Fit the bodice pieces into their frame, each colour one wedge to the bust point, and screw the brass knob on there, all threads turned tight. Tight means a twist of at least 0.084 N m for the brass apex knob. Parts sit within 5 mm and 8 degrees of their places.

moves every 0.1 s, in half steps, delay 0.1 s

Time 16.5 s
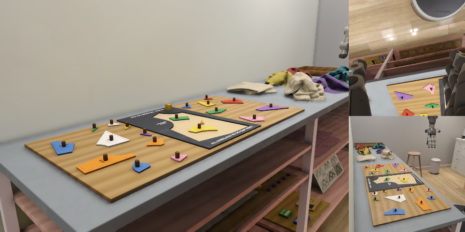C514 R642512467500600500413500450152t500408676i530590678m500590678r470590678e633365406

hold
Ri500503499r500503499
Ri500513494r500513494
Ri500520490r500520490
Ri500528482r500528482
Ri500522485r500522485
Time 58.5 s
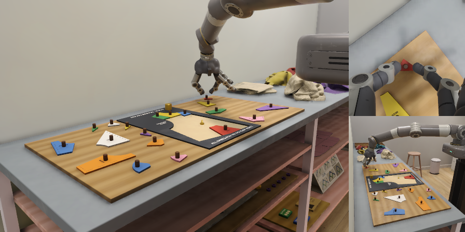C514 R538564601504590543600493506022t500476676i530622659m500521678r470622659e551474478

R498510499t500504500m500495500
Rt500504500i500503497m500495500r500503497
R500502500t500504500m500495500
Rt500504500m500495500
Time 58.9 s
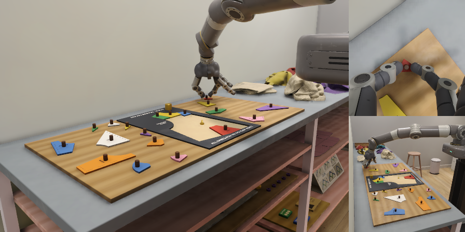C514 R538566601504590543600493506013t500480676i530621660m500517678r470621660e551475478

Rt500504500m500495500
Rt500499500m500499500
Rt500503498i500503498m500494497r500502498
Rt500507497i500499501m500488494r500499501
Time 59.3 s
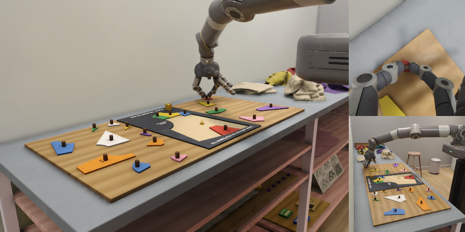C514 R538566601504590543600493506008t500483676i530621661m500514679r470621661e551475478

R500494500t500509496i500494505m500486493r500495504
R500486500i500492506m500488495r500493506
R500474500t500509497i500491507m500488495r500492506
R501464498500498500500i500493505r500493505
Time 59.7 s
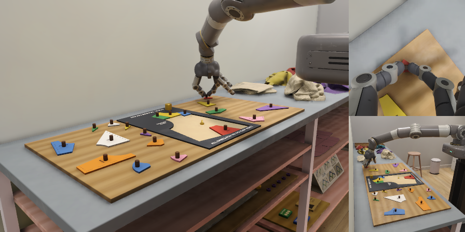C514 R538564601504590543600493506005t500483675i530617664m500512677r470616664e551474478

R500454485500490500500i500492505r500495503
R501454469500482500500
R500462450500470500500i500494504r500501499
R497474437498460499500i500494504e490400470
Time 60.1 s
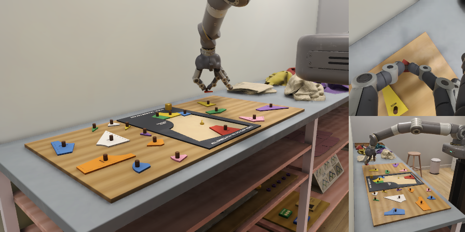C514 R538555597500590543599493514005t500484675i530607670m500512677r470605672e547461474

R497480430498456499500
R498482420498448499500i500498501
R501484411498442499500
R498484406498438499500
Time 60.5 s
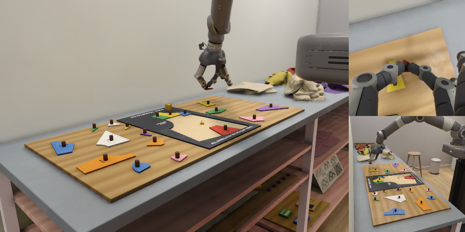C514 R537550582486590541588493547005t500484675i530602674m500512677r470603673e549437468

R495486401498434499500i500499500
R495488396498430499500
R496492393498428501500i500498501
R496496391496424501500i500497501
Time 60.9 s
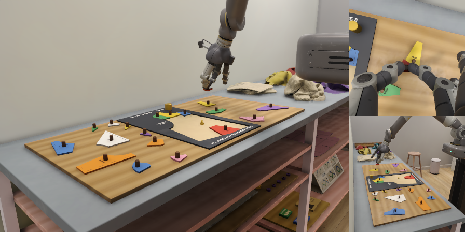C514 R535547559469590530555491583005t500484675i530601674m500512677r470603673e566418467

R496502391496424501500
R495506388498424501500
R495510388498424499500i500496502e523490498
R494514390496424499500e509496498
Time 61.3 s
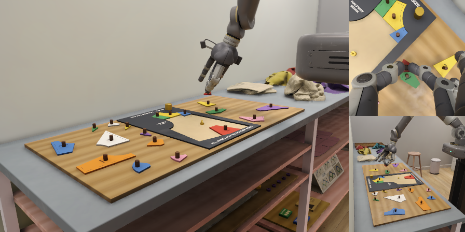C514 R533547534457590508500491600005t500484675i530598675m500512677r470603673e579410466

R491518389496424499500
R492522391496426499500
R493524396496430499500
R493528410496438499500
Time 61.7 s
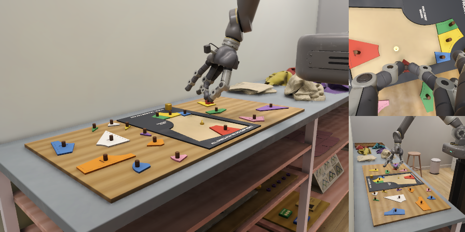C514 R531550508461590483445491583005t500484675i530595676m500512677r470603673e580409465

R497534439496458499500
R501538467498476499500
R502538486
R501532498
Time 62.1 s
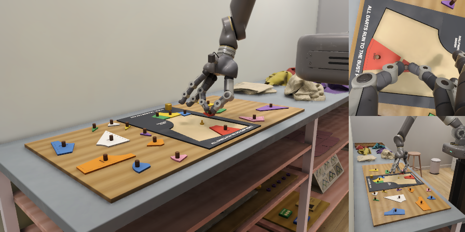C514 R530558493469590470420492559005t500484675i530595677m500512677r470603673e577413468

R500526500
R499520502
hold
hold
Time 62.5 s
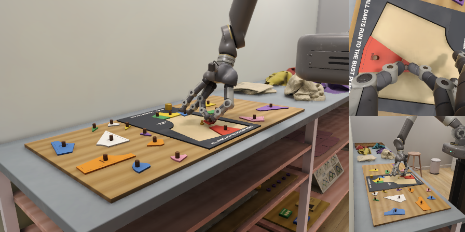C514 R530563493469590470420493559005t500484675i530595677m500512677r470603673e577416470

hold
hold
R502502501
R501504498501502498500
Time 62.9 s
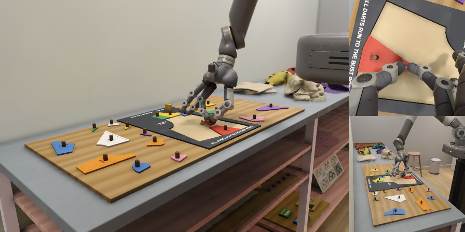C514 R530564493469590470420493559005t500484675i530595677m500512677r470603673e577416470

R501508498
R500508500
R500506500
R500504500t500506498m500491497r500504498
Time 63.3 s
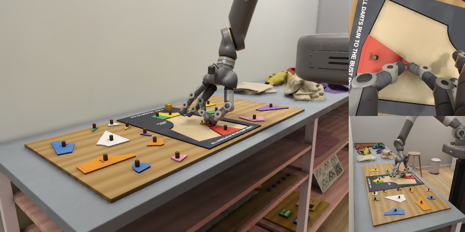C514 R530565493470591470420493560005t500484675i530595677m500512677r470603673e576417471

Rt500502499m500497499r500501499
R500502500t500499500m500501500r500501500
Rt500498500m500502500r500499501
R500498500t500496500m500503500r500496503
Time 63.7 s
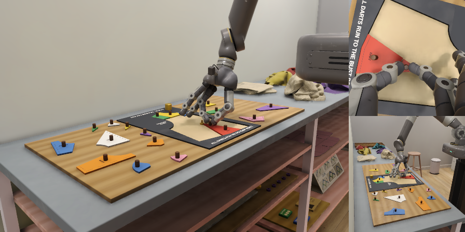C514 R530566493470591470420493560008t500483675i530595677m500514678r470604673e576418471

R500496500t500495500m500504500
R500496500t500495500i500515492m500506500r500510493
Ri500522487r500510493
R500498500i500522486m500504500r500518487
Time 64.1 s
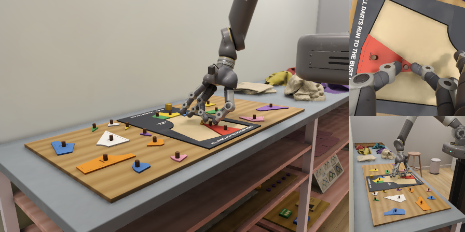C514 R530565493470591470420493560018t500478675i530606671m500519678r470605672e576417471

Ri500515490r500513491
Ri500510492
R500498500i500507494r500514489
R500484500r500509492
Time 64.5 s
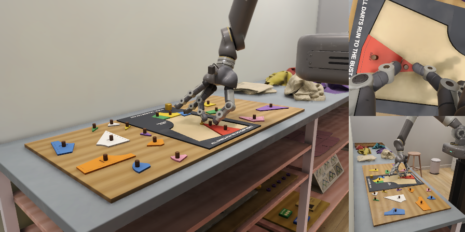C514 R530565493470591470420493560021t500477675i530621660m500521678r470617664e576417471

R502468501
R510460507502502499500
R524462519503506497500i500501499
R545466538506510495500
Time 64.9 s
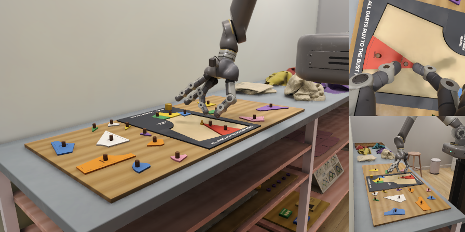C514 R532558494470591472421493561021t500477675i530624657m500521678r470624657e577413467

R566472552509514492500
R578478562509516490500
R581482565510516488500
R582486568510518488500e507492496
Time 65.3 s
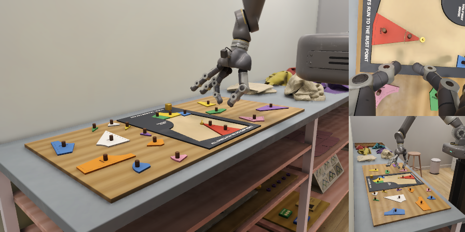C514 R547552506473594481428493569021t500477675i530625657m500521678r470624657e582407464

R582490568510518488500
R581494567510518488500
R582500568510518486500
R582502568510516486500
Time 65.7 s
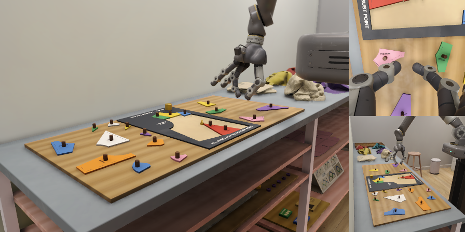C514 R565550522480597491438494578021t500477675i530625657m500521678r470624657e585407465

R581506567508516486500
R581512567508518486500
R581516567508518486500
R577518564508518486500
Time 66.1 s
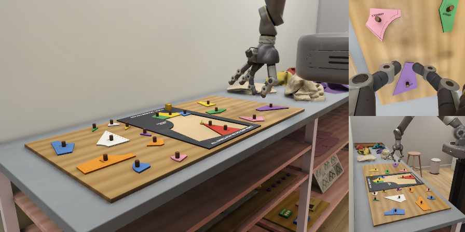C514 R586553539490600500449495586021t500477675i530625657m500521678r470624657e586413470

R569522557506516487500
R550528544505510491500
R530528527504506495500
R514518510503504497500
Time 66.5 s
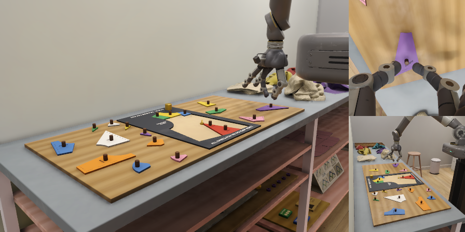C514 R598558548497600503457496590021t500477675i530625657m500521678r470624657e587419475

hold
hold
hold
R500512500
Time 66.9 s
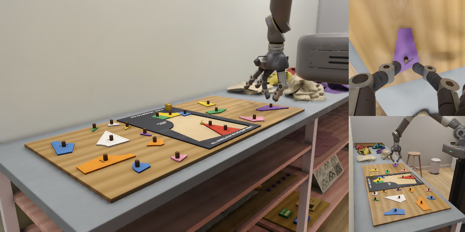C514 R599559549498600504458496591021t500477675i530625657m500521678r470624657e587421477

R500522500
R500528500
R500526500t500503500m500496500
R500518500t500504500
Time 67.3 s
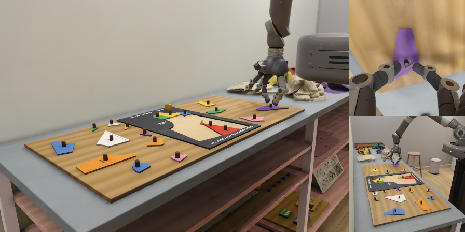C514 R599564549498600504458496591021t500477675i530625657m500521678r470624657e587424478

R500510500m500496500
Rt500504500m500495500
Rt500504500
R498500499t500504500m500495500
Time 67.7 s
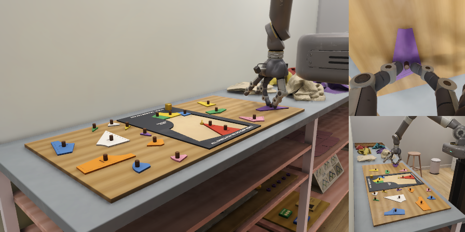C514 R599566549498600504458496591012t500481675i530625657m500516678r470624657e587426479

Rt500504500m500495500
Rt500501500m500498499
Rt500504499i500497503m500493497r500497503
R500500500t500507497i500493506m500488494r500493506
R500494500t500508496i500493506m500486494r500493506
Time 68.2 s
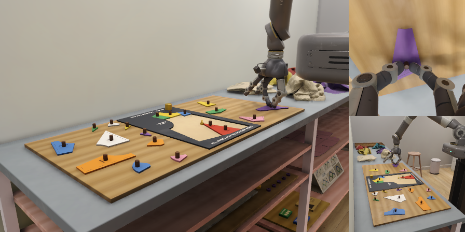C514 R599566549498600504458496591007t500483676i530624658m500514678r470623658e587426479

R500486500t500509496i500492506m500486494r500492506
R500474500i500492506r500492506
R499464498500502500500i500492506r500492506
R491456489500508500500i500492505r500492505
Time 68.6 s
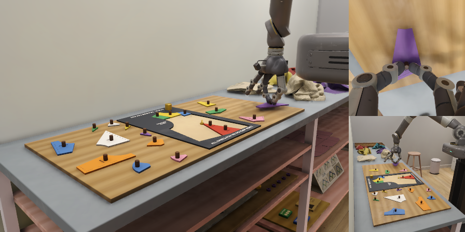C514 R598562549498600504458495591006t500484675i530614665m500513677r470614666e587424478

R480454475500516500500i500492505r500492505e472464469
R458460452500532500500i500492505r500492505
R438468432498546499500i500492505r500492505
R427474421498554499500i500492505r500493504
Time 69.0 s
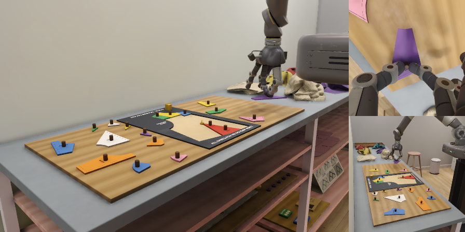C514 R592553541498600505476495597006t500484675i530605671m500513677r470605672e581415471

R424478418498558499500
R423482415498560499500
R421486415500560500500
R423492415500560500500r500498501
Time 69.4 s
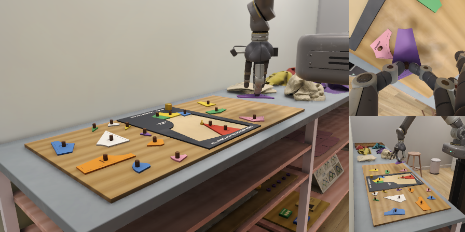C514 R575548523500600505521495598006t500484675i530598675m500513677r470599675e566406456

R423496415498558499500
R423500415498558499500
R423502415498560499500e431502422
R423508415498560499500e432508420
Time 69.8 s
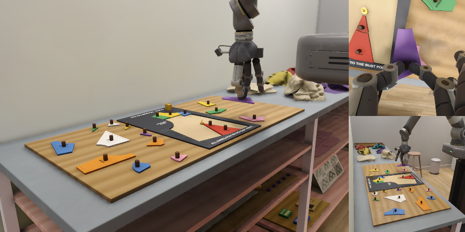C514 R555547501503600504567495574006t500484675i530598675m500513677r470598676e548403435

R423512415498558499500e439512422
R423516413500558500500e444516419
R423518415500558500500e447520418
R426522418500556500500e449526423
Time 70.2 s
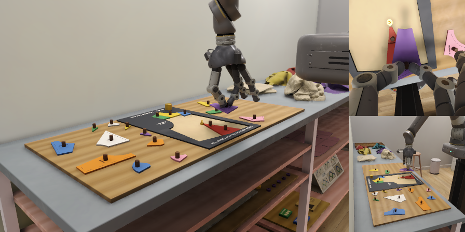C514 R538551482504600502593495537006t500484675i530598675m500513677r470598676e535406417

R434526427499552502500e455530431
R452530449499538502500e467530455
R473534469498522499500
R487534486498510499500
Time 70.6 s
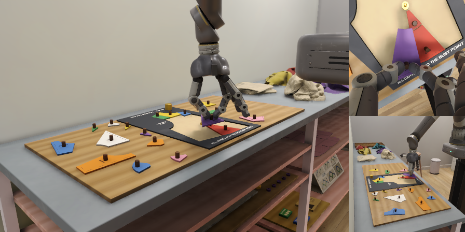C514 R527556470505600501599495509006t500484675i530598676m500513677r470597676e528411406

R495532496
R500526500
R502522501
hold
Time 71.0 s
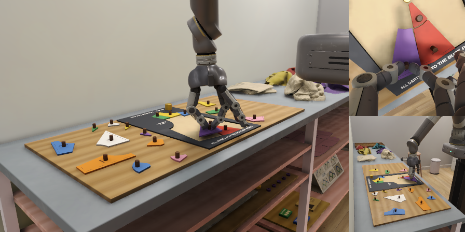C514 R526563469505600500600495507006t500484675i530598676m500513677r470597676e524417407

hold
R502500501
hold
R500500500
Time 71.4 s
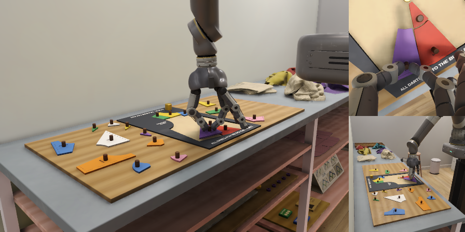C514 R526564469505600500600495507006t500484675i530598676m500513677r470597676e524417408

R498500499
R500504500
R500508500
R500508500
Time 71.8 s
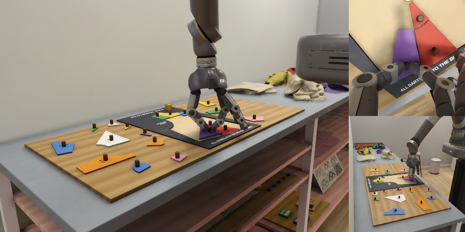C514 R526565469505600500600495507006t500484675i530598676m500513677r470597676e524418408

R503506497500504500500
R506504495500508500500t500507497m500490496r500499500
Rt500502499m500496499
R500502500t500499500m500501500r500501500
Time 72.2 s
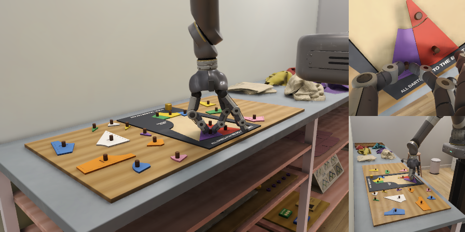C514 R527566469505600500600495503006t500484675i530598676m500513677r470597676e523419409

R500500500t500498500m500502500r500501500
Rt500497500m500503500
R500496500t500496500m500504500
R500494500t500495500i500513492m500506500r500513492
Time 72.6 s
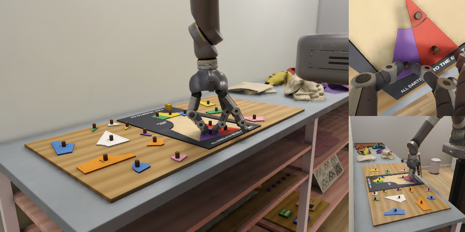C514 R527566469505600500600495503011t500481675i530598676m500516678r470598676e523419409

Ri500519487r500515491
Ri500520487r500516490
Ri500515489r500515489
Ri500510493r500512490
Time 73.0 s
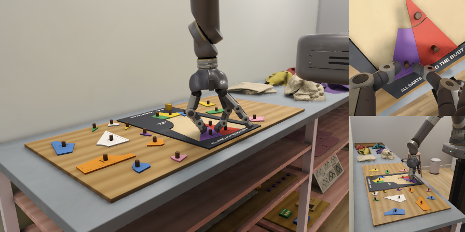C514 R527565469505600500600495503021t500477675i530617663m500521678r470613667e523418408

R500498500r500509492
R500482500i500503497r500506495
R498462499
R484456497i500502498
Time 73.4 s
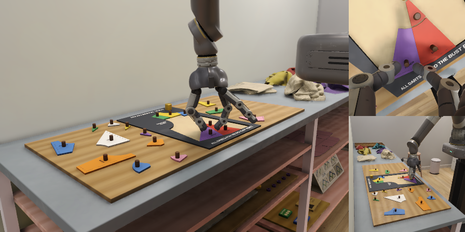C514 R527563469505600500600495503021t500477675i530623658m500521678r470624657e524417407

R466458496500502500500i500501499
R431466495500504500500
R401472490500504500500
R383480487500504500500
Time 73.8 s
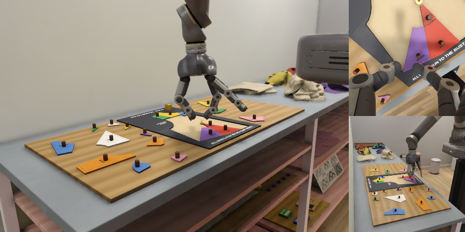C514 R515554468505600500600495501021t500477675i530624657m500521678r470625657e525414400

R377488487500506500500
R377494487500506500500
R376500489499506502500
R376506489499504502500
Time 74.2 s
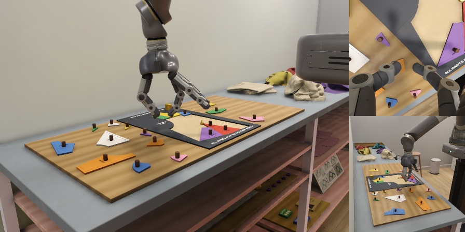C514 R488551465505600500600495497021t500477675i530624657m500521678r470625657e519422393

R377512487499504502500
R382518489501506502500
R395522490
R423528492499502504500
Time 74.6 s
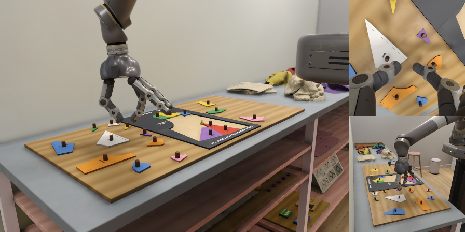C514 R461554462506600500600494493021t500477675i530624657m500521678r470625657e512437393

R453532497499502504500
R479520500
hold
hold
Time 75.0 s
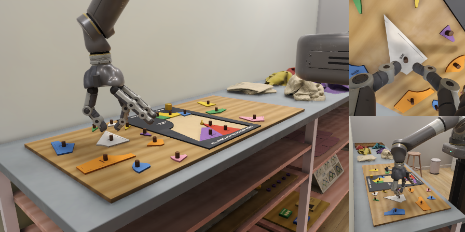C514 R452559461505600500600495492021t500477675i530624657m500521678r470625657e509447396

hold
hold
hold
R500512500
R500524500
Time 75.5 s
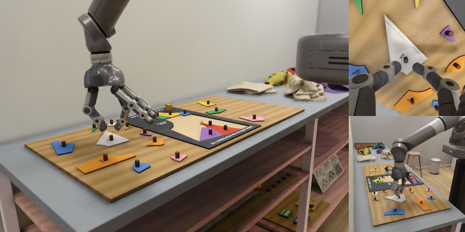C514 R452559461504600500600496492021t500477675i530624657m500521678r470625657e509446396

R499528502
R502524501t500503500m500496500
R502518501t500504500
R500510500m500495500
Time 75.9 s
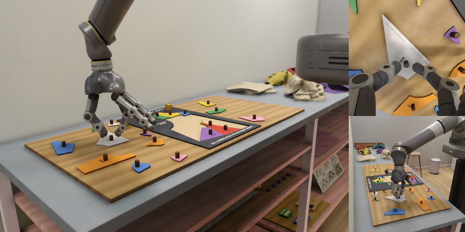C514 R452565461504600500600496492020t500477675i530624657m500521678r470625657e508449397

R500504500t500504500m500495500
R500502500t500504500m500495500
Rm500495500
Rt500504500m500495500
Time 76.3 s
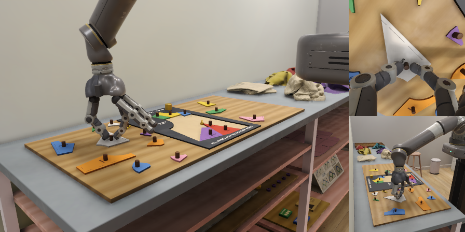C514 R452566461504600500600496492010t500482675i530624657m500515678r470625657e508450397

Rt500501500i500499501m500496499r500499501
Rt500504498i500495505m500491496r500495504
R500500500t500508496i500493506m500486493r500493506
R500494500i500493506r500493506
R500486500t500509496i500492506m500486494r500492506
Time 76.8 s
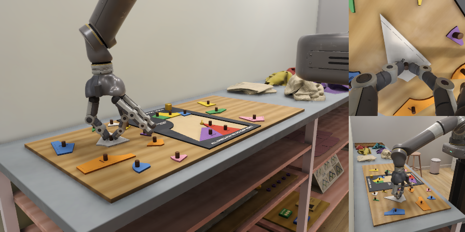C514 R452566461504600500600496492006t500483675i530618662m500512677r470619662e508450397

R500474500t500509497i500492506r500492506e503490490
R502464501500498500500i500492506r500492506
R506462502500490500500i500492505r500492505
R515466506500480500500i500492505r500492505
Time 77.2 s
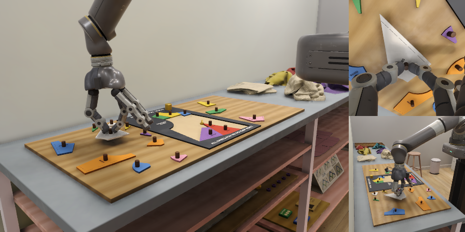C514 R452560461504600500600496494006t500483675i530611668m500512677r470611668e509447396

R528472510500460500500r500493504
R540476514500442500500i500493504r500492504
R547480516501432498500
R551482517501428498500r500494503
